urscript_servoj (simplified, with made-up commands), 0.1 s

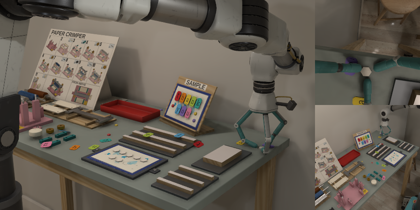R joints 77 38 -105 43 -82 64 34, 672 -372 -21, 4 -2 -100, -87 49 -5, 25, tips 0 -19 167, 17 9 167, -17 10 167. Torso joints 455. Base. Camera -518 -753 510, 81 51 -29, 53 -85 0
servoj([1.3397, 0.6685, -1.8286, 0.7436, -1.4273, 1.1182, 0.5851])
rq_move(218)
set_thumb([0.000, -0.019, 0.167])
set_index([0.017, 0.009, 0.167])
set_middle([-0.017, 0.010, 0.167])
set_torso([0.455])
set_base([0.000, 0.000, 0.0000])

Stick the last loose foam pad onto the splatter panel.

servoj([1.3390, 0.6678, -1.8286, 0.7420, -1.4273, 1.1175, 0.5846])
rq_move(230)
set_thumb([0.000, -0.014, 0.167])
set_index([0.013, 0.008, 0.167])
set_middle([-0.013, 0.008, 0.167])
set_base([0.000, 0.000, -0.0002])
